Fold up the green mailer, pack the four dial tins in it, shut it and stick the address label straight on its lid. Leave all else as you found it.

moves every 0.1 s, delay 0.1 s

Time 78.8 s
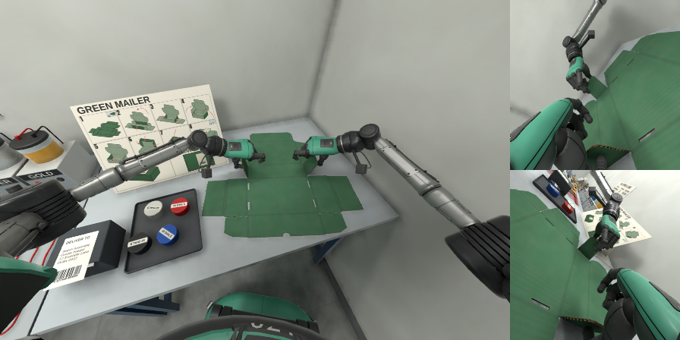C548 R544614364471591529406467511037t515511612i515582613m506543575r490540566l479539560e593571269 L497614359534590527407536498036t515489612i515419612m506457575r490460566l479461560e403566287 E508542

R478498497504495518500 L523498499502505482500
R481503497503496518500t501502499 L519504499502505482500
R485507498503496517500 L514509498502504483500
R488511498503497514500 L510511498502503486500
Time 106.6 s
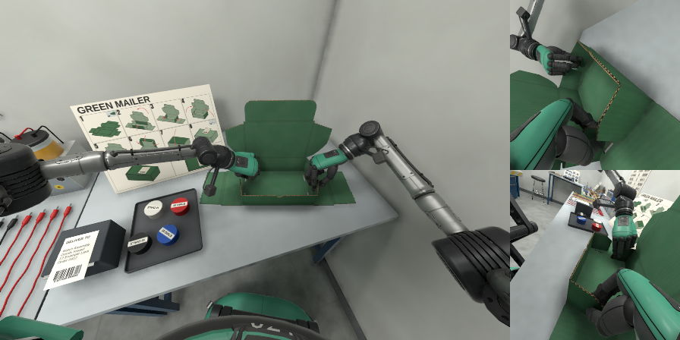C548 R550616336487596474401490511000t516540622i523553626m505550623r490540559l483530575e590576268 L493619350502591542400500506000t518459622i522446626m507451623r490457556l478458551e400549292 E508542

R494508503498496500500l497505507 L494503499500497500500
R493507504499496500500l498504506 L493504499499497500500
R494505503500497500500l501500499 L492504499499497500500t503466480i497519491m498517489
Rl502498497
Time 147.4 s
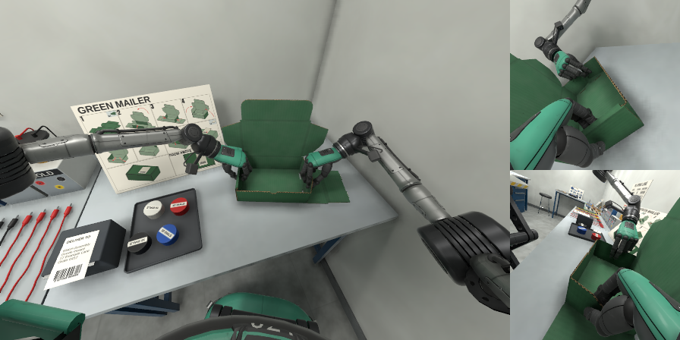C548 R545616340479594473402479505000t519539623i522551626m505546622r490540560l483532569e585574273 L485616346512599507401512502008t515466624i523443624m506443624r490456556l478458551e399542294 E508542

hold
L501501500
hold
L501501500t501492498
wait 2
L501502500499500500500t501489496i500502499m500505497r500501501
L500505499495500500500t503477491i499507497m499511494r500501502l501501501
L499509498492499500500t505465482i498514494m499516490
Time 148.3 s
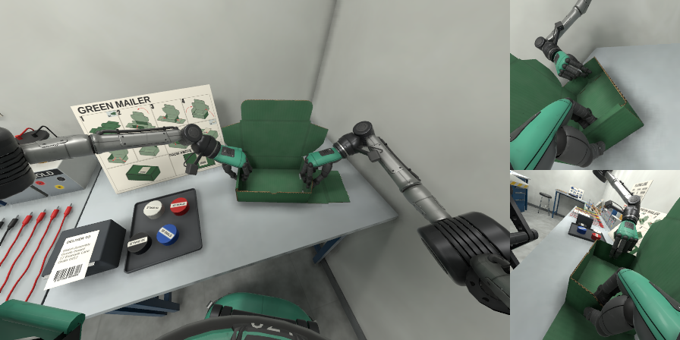C548 R545616340479594473402479505000t519539623i522551626m505546622r490540560l483532569e585574273 L486616346512599507401512502008t515466624i523442624m506443624r490457556l478458551e399542294 E508542

L500511499494499500500t506463481m499517490r500500501
L500514499496500500500i498513495m500518490l500499500
L500517499t507462480i498512495m503515492r500500501
L500519499l500499499
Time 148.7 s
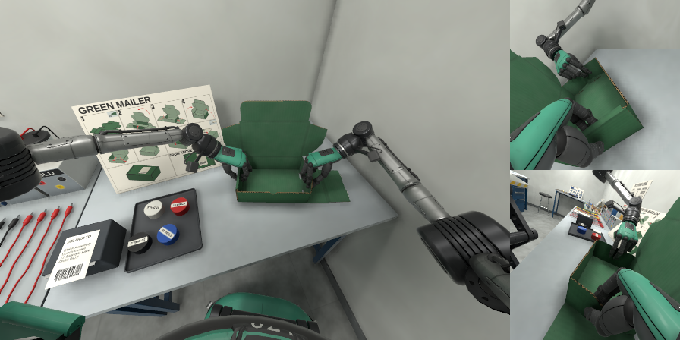C548 R545616340479594473402479505000t519538623i522551626m505546622r490540560l482532569e585574274 L486616346513599502401513501004t513465624i522446623m504445623r490457555l478459552e400543295 E508542

L500520499
Lt507461479
L500521499
hold
hold
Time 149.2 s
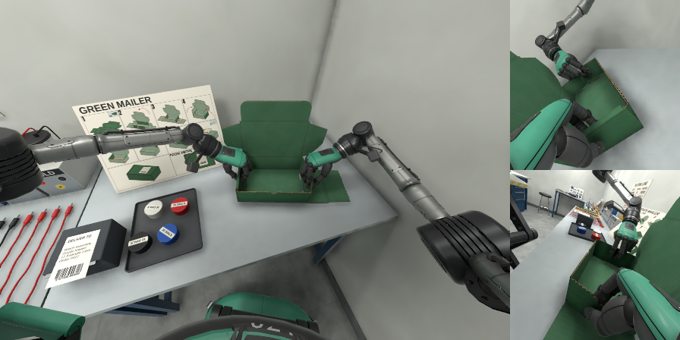C548 R545616340479594473402479505000t519538623i522551626m505546622r490540560l482532569e585574275 L486617346513599503401513502004t514466624i522446623m501446623r490456555l478458551e400543295 E508542

L500520499496499501500
L500520499496499504500
L501520499496499507500
L502520499496500509500
L502520499497500509500
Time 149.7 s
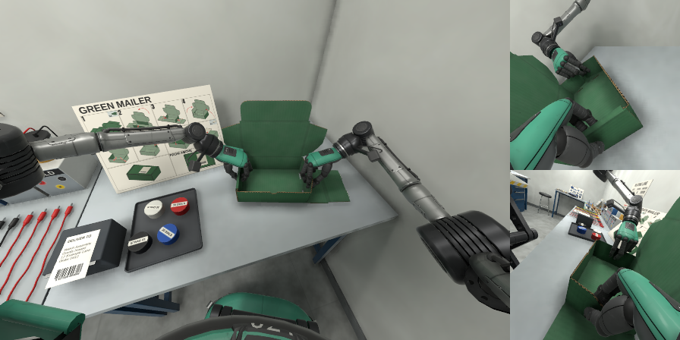C548 R545616340479594473402479505000t519538623i522551626m505546622r490540560l482532569e585574275 L486617346508600502400508501004t514465624i522446623m501446623r490457554l478458550e401542296 E508542

L501520500497499507500
hold
hold
L501507501504500502500t505470487i500508497m504510495r500500501
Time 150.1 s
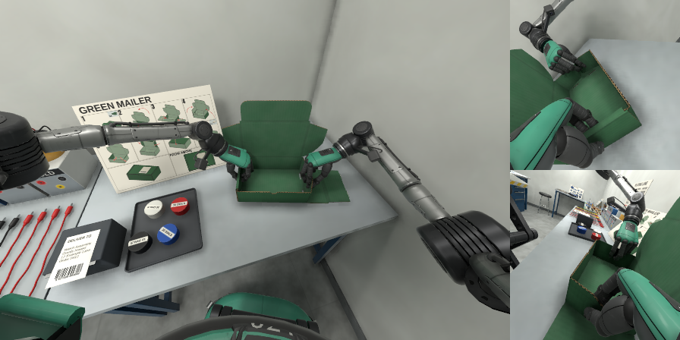C548 R545616340479594473402479505000t519538623i522551626m505546622r490540560l482532569e585574275 L486617346499600502400499501003t513465624i521447622m501447622r490457554l478458550e404539299 E508542

L501510498510499504500t501489497i500503499m502504499
L502509497514499504500t500501500i499500500m499500500r500500499
L502505496515499504500t499502500i499499500m497499500
Rl499501503 L501499497515499504500i500498500m498498500
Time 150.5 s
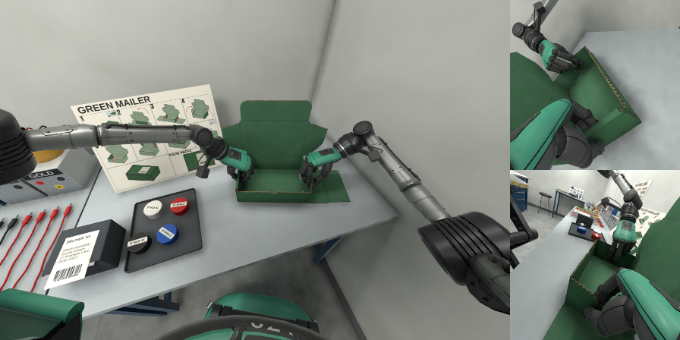C548 R545616340479594473402479505000t519538623i522551626m505546622r490540560l483532569e585574274 L486618345494599516400494499005t513467624i522447623m503446623r490457555l478458551e402536297 E508542

L501495498516499504500
Rl499502504 L502494498516499503500t501501499i500498500m500498500r500501502l500501501
Rl500502505 L502494498515499503500i500498500m501499500e495499496
Rl500502505 L501496499510500502500
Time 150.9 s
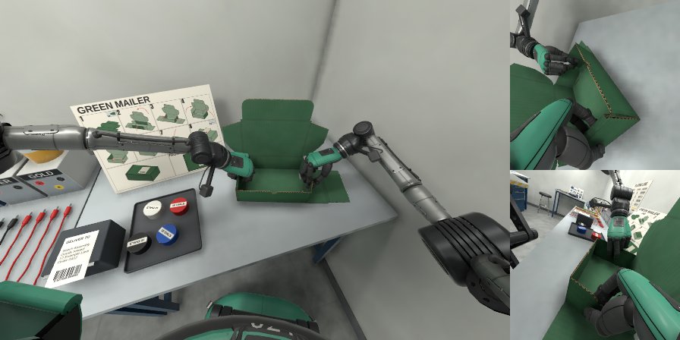C548 R545616340479594473402479505000t519538623i522551626m505547622r490540560l483532570e585574273 L486616344489592539401489496011t513469624i522443623m501443624r490457555l478458551e399532295 E508542

Lt502495500i502496501m505497501r500502509l501502508
Lt502495500r500502508l501502506
Li501499501r500501505
L500501502
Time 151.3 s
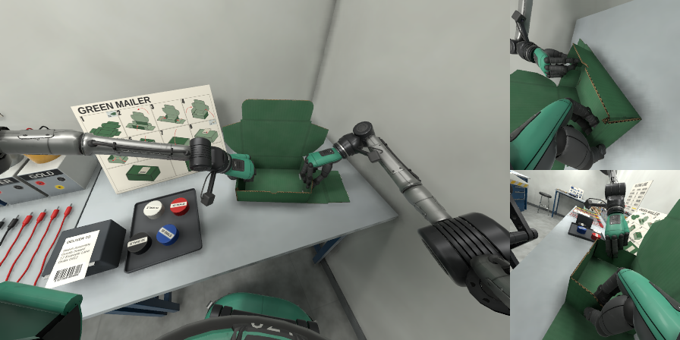C548 R545616340478594474402479505000t519538623i522551626m505547622r490540561l484533571e585574273 L487615344487587547401488494016t515470624i523438624m505439625r490460563l478461557e399532294 E508542

Ll501499499
L500502504500500502500t501488497i499506498m500505498
L500504508500501505500t502475491i498513495m499512494r500499498l500499498
L501505508499501506500t504463483i497519492m499518491r500500497l500500498
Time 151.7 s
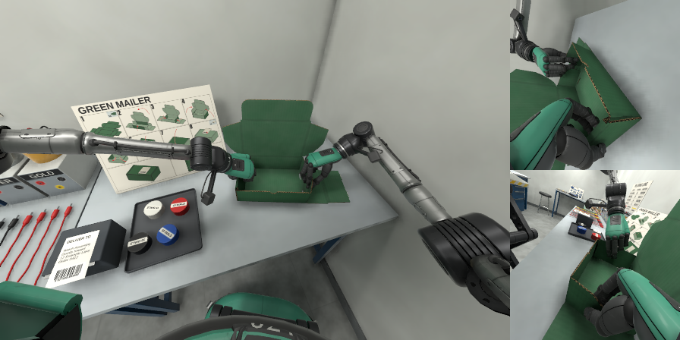C548 R545616340478594474402479505000t519539623i522551626m505546622r490540561l484533571e585574273 L486615345485587547401486495012t515468624i523440624m506440624r490459563l479460557e399532295 E508542

L502504505500499505500t504464482l500500498
L502503503500499503500r499500497l500499498
L502504502i499512495l500499498
L501504502r500499497l500499498
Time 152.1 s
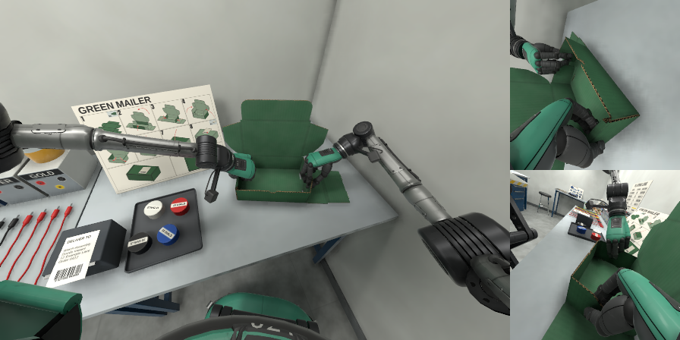C548 R545616340479594474402479505000t519539623i522551626m505546622r490540561l484533571e585574273 L486616346480586547402480494003t516464623i522446622m505445622r490459559l478459554e402532297 E508542

Lt504465482m500512494l500499498
Lr500499498l500499498
L500504501
hold
L499504501499501498500i498511495m498514493r500499499
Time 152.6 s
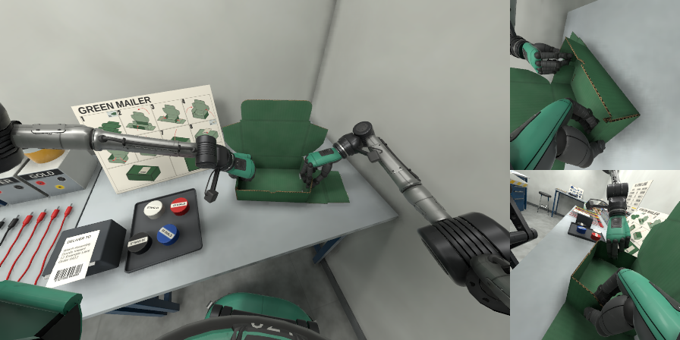C548 R545616340479594474402479505000t519539623i522551626m505546622r490540561l484533571e585574273 L486616346480586547402480494003t516464624i523446623m507445622r490458557l478458551e402532297 E508542

L498504501499502496500
L498504501499503495500
L497504501499503495500
L497503502499503494500
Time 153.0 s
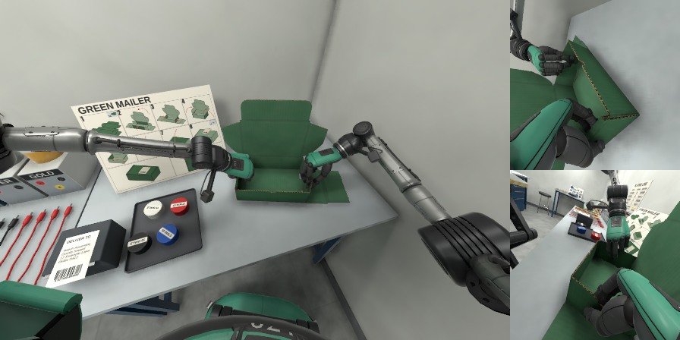C548 R545616340479594474402479505000t519539623i522552626m505546622r490540561l483533571e585574273 L485616346486587547401486497003t516463623i523445623m506445623r490457556l478458551e400532295 E508542

L497503502499503494500
L497503501499503494500
L497503501499503494500t504468483i497513494m499515492
L497503501499503494500
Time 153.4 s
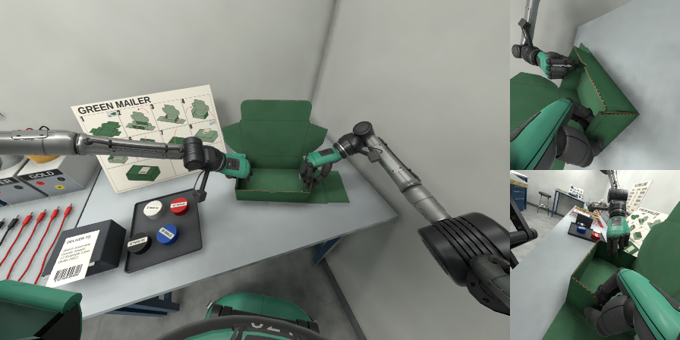C548 R545616340478594474402479505000t519539623i522552626m505546622r490540561l484533571e585574273 L485616346496588547400495502003t516462623i524444623m506444623r490457556l478458551e397532293 E508542

L497503501499503494500i497514494m498516491e497500497
L497503501499503494500t504469484m496518490e494502495
L497503501499503495500
hold
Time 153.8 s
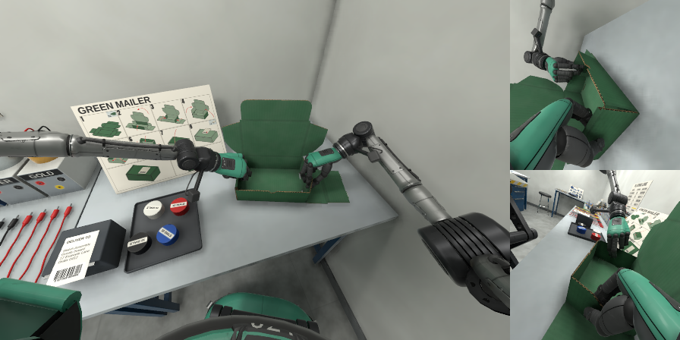C548 R545616340478594474402479505000t519539623i522552626m505546622r490540561l484533571e585574273 L485615346507588547400504507003t517461623i523443624m508443624r490457556l478458551e395531291 E508542

hold
Lt504471485i498516493m499518490
hold
L499504504495499501500t503476489i499513494m500512493
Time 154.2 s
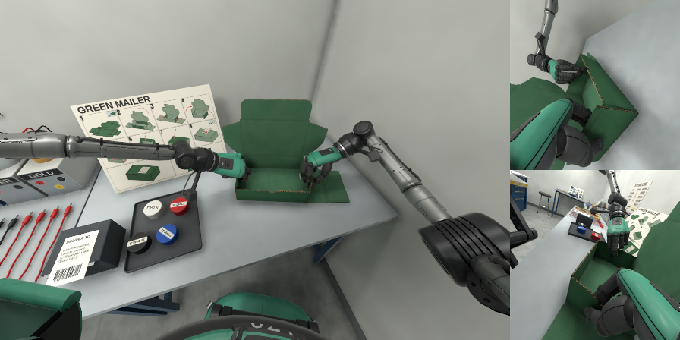C548 R545616340478594474402479505000t519539623i522552626m505546622r490540561l483533571e585574273 L484615346509588546401506509003t516461623i522443624m505443624r490457556l478458551e394531291 E508542

L500507506488499501500t504480492i499511496m502508496
L500510508483499501500t503483493i499509496m502506497
L500512507481499502500t502485494i498507497m500509496
L501513507480499502500t502487495i499507497m501509496
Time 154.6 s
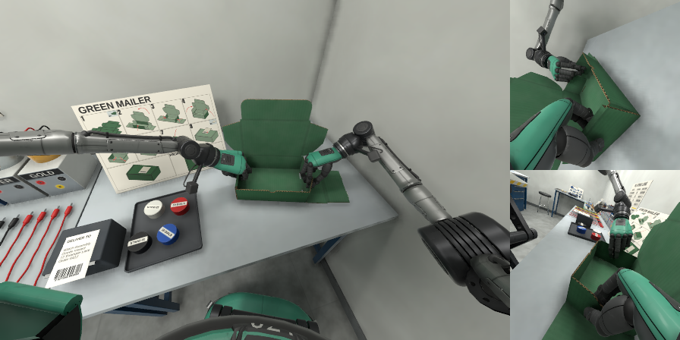C548 R545616340479594474402479505000t519538623i522552626m505546621r490540561l483533571e585574274 L485616347508594534400506507003t516461623i524443624m505442623r490457556l478458551e397534293 E508542

L501514507480499502500t502488496i499506498m501508497
L500513506482500501500t501484494i499504499m501505498
L499516505485500501500t501483494
L499518504490499501500t501483494m500503499
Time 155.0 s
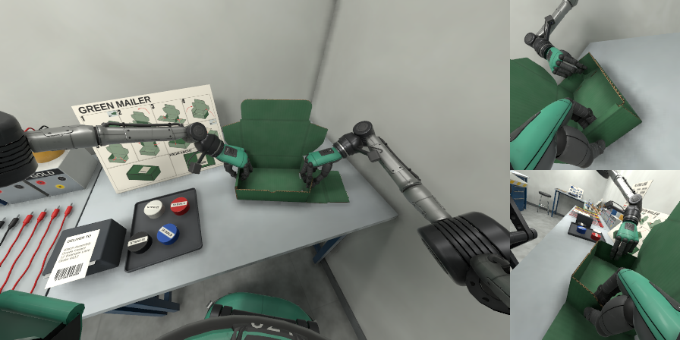C548 R545616340479594474402479505000t519538623i522552626m505546621r490540561l483533571e585574274 L485617348506599509400505506004t516464624i523444623m506445623r490457554l478458551e402538298 E508542

L498519504493499502500
hold
hold
Lt502479492i499503499m500504499
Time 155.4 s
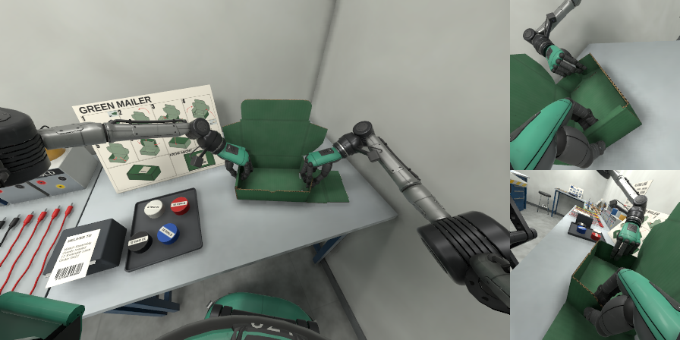C548 R545616341479594474402479505000t519538623i522552626m505546621r490540560l483533572e585574275 L486617348504600503400503506005t516465624i523445623m506445622r490457553l478458551e405538300 E508542

Lt503467484i498509496m499509495r499500503
L498520503495499498500t504464481i498511495m499511494
Lt504462480i498513494m499512493
L498520504495498500500
L498520504495498503500r500500502
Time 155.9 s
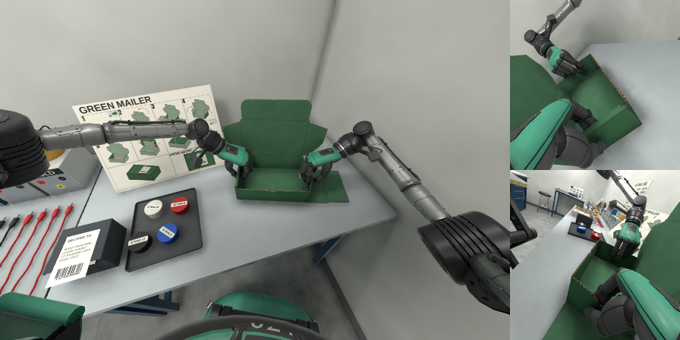C548 R545616341479594474402479505000t519538623i522552626m505546621r490540560l483533572e585574275 L486617349505600504400505507003t516465624i522447623m506446622r490457554l478458551e404539299 E508542

L499520504495498505500
L499520504494499506500m499512494
L499519503495499506500
L499519503496499505500
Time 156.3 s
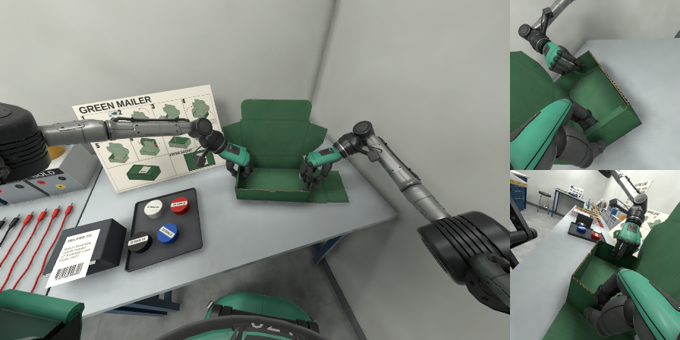C548 R545616341479594474402479505000t519538623i522551626m505546621r490540560l483533572e585574275 L486617349499600504400498506003t516465624i522447623m505446622r490457553l478458551e406537301 E508542

L499519503496499502500
hold
hold
L499507503499500498500t503468485i500508497m502508496
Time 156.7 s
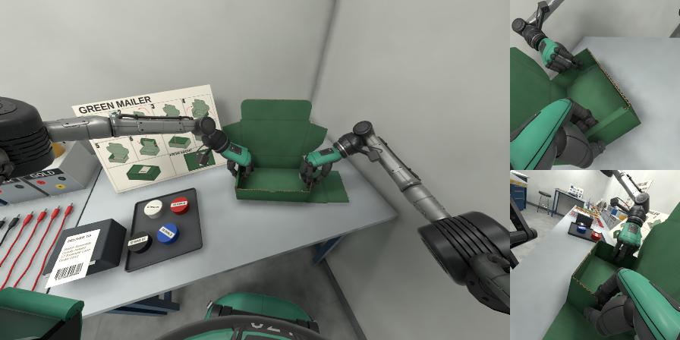C548 R545616341479594474402479505000t519538623i522552626m505546621r490540560l483533572e585574275 L486617348495600502400495505003t516465624i521447622m503447622r490457553l478458551e408536302 E508542

L497510503499500495500t502475490i500505498m503505498
L498510503499499494500t502480493i500503499m502504499
L497507502500499494500t501483495i500501500m501502500
L497504502500499493500t500485495i500501500m500501500
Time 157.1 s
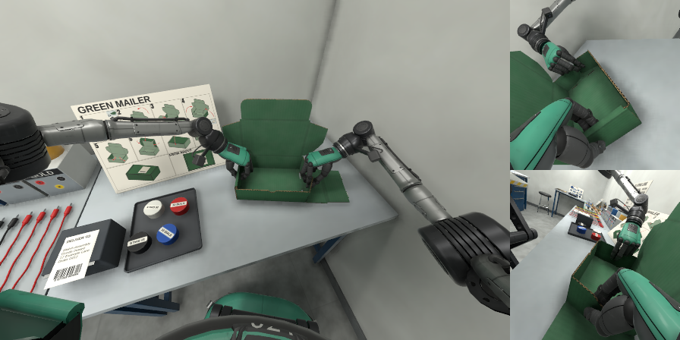C548 R545616340479594474402479505000t519538623i522552626m505546621r490540560l483533572e585574274 L486617348500600504400499506004t516465624i522446623m506446623r490456555l478458551e405537300 E508542

L498501502500499493500t500487496i500501500
L498499501500500493500t499489497i500501500
L499497501500500494500t499490497
L500497501500499496500t499491497
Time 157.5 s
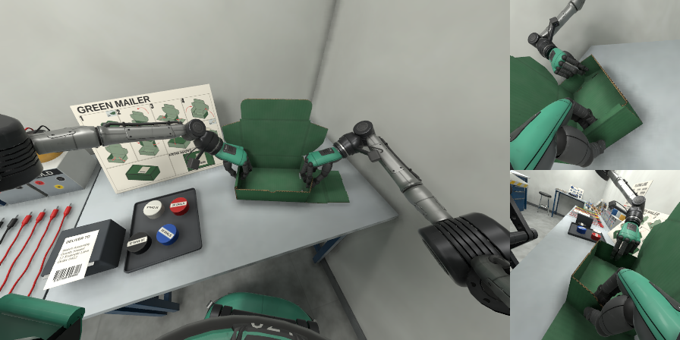C548 R545616340479594474402479505000t520538623i522552626m505546621r490540560l484533572e586574273 L485616348509599506401508506005t517464624i523444624m506444624r490456556l478458551e402540296 E508542

L500499502500499498500t499492497
Lm500503498
Li500502499
L500502501t500489497i499503499m500504498r500501500
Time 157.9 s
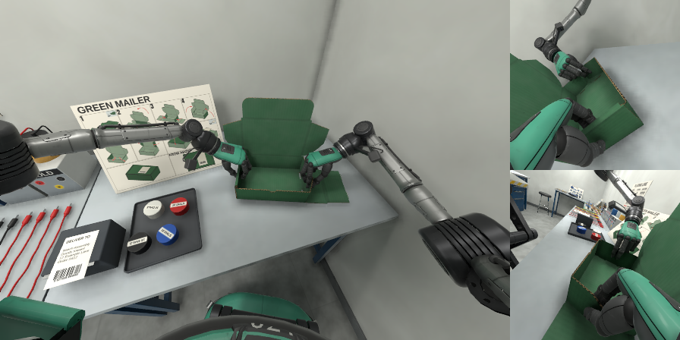C548 R545616340478594474402479505000t520538623i522552626m505546621r490540560l484533571e586574273 L485615348512599506401512506006t516464624i523444624m506443624r490457556l478458551e400540295 E508542

L499507499495500499500t502477491i498509496m499510495r500501501l501501501
L498511498492500499500t504465482i497515493m499516491
L500511499494499500500t505464481i497516492m499517490l501500500
L500515499t506463480i498517492m499517490r500500501
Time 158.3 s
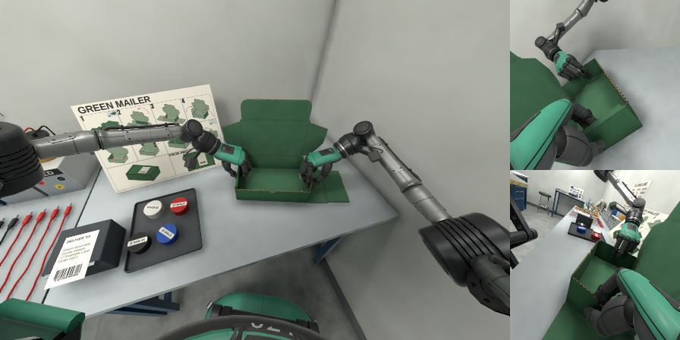C548 R545616340478594474402479505000t519538623i522552626m505546621r490540560l483533572e585574273 L485616347513599502401513505003t515463624i522445624m506445624r490457555l478459552e401542296 E508542

L499517499t505462479i498515493m500515491r500500501
L499519499496500500500m501515492
L499520499i495513494
L499521499
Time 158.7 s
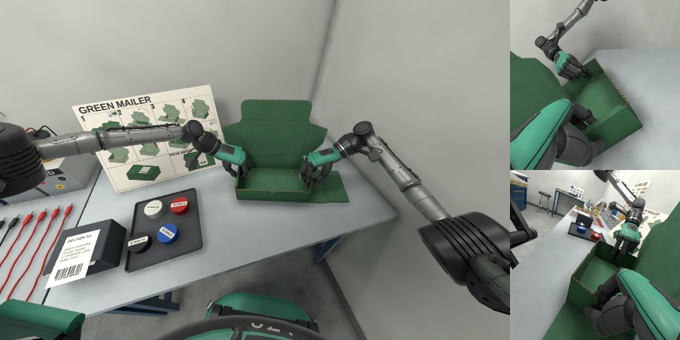C548 R545616340479594474402479505000t519538623i522551626m505546621r490540560l483533572e585574274 L485616348513599502401513505003t515464624i521446623m501446623r490456555l478458551e402542297 E508542

hold
hold
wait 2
L500521499496499505500
L501520499496499508500
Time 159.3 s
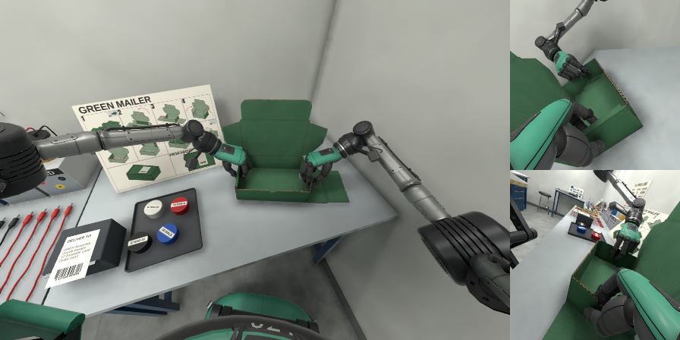C548 R545616340479594474402479505000t519538623i522551626m505546621r490540560l483533572e585574274 L485616348513599502401513505003t515464624i525446623m501446623r490456555l478458551e402542297 E508542

L501520499496500510500
L501520499496500510500
hold
hold
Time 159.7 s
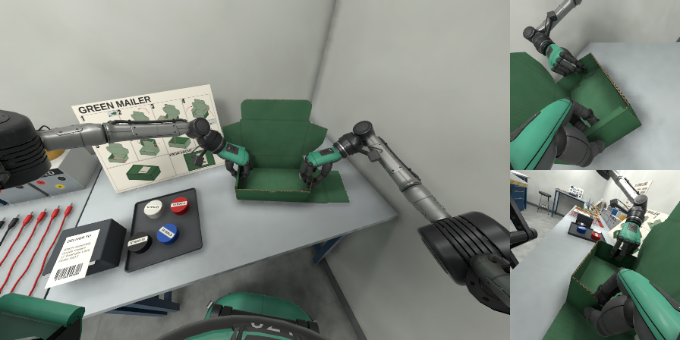C548 R545616340479594474402479505000t519538623i522551626m505546621r490540560l483533572e585574274 L486617348501600502400501505003t515464624i524447623m501446623r490457555l478458551e405539299 E508542

hold
L500507501505499503500t502479492i498506498m503507497r500500501
L499511498512499504500t500501500i500501500m500501500r500500501
L500510497515499504500i500499500m499500500r500500499
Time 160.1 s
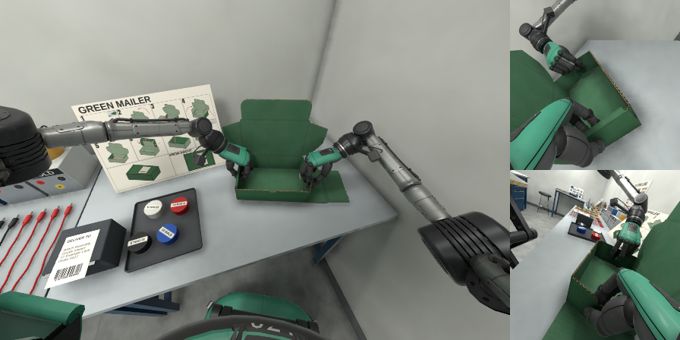C548 R545616340479594474402479505000t519538623i522552626m505546621r490540560l483533572e585574274 L486616347498600505400498504003t515465624i524447623m502446623r490457556l478458551e405537299 E508542

L500504497515499504500t500502500i500499500m499499500
L499498498515499503500m499499500
L500495498516499503500i500499500m500499500r500500501
L501494497516499503500t500501500i500499500m501499500r500501502l500501501e494495495
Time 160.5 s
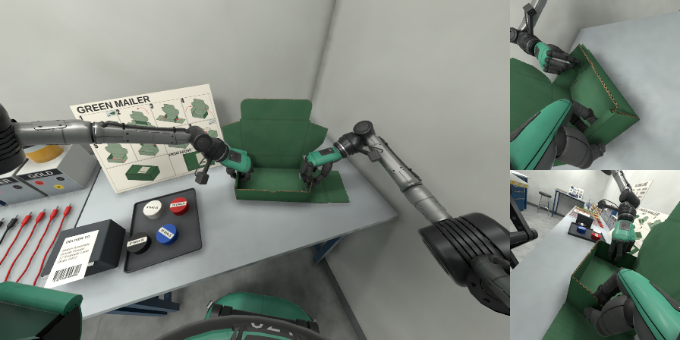C548 R545616340478594474402479505000t520538623i522552626m505546621r490540560l483533572e585574273 L485617346493596527400492501008t515467624i525444624m501444624r490457555l478458551e401532296 E508542

L501494498515499503500
L500497500510500502500l500501501
Li499501499m501501499
L500501502500500500500i499502499
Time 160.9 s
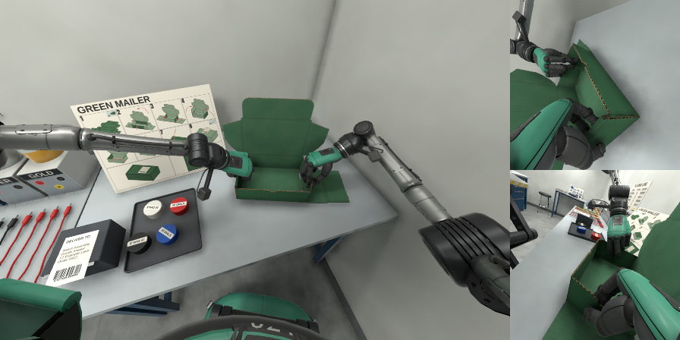C548 R545616340478594474402479505000t520538623i522552626m505546621r490540560l483533572e586574273 L485614346489588546401488498011t515468624i525442624m501442624r490458557l478459552e399531294 E508542

hold
Lt500497500i499497501m503498500r500502509l501502507
L500503505500500503500t500495500m505496501
L500504508500500506500i499497501l501501506
